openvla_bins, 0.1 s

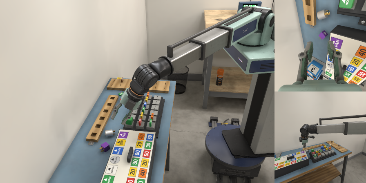R -76 111 978, -48 73 48, 87 45 18, 37. Base. Camera 1588, -6 -84 -54

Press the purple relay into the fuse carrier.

119 137 129 116 155 127 97 128 128 128
